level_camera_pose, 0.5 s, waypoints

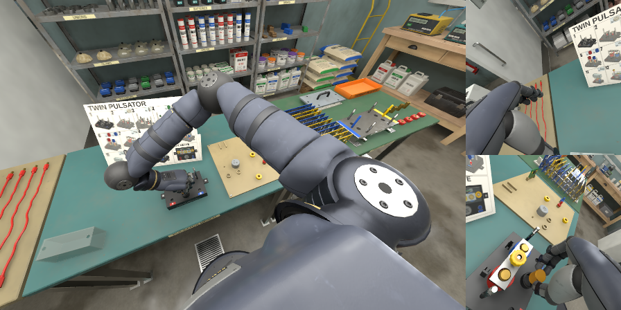R -189 528 269, 0 100 1, 88 -1 47, 15, tips 15 32 125, 24 62 125, 6 62 125, -10 42 57, -22 42 52. L -534 262 166, 0 100 0, 63 0 -78, 96, tips 15 12 123, 21 -106 124, 4 -106 125, -13 -107 122, -28 -104 102. Base. Head -39 51. Camera 609, 0 78 63, 100 0 0
R453632317500600501588499547015t500500500i500500500m500500500r500500500l500500500 L366565291500600500563500422096t500500500i500500500m500500500r500500500l500500500 B500500500 E500500

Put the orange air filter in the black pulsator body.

R453634317499600501588500547000t500508498i499495499m500498499r499501500 L367565292 E501500
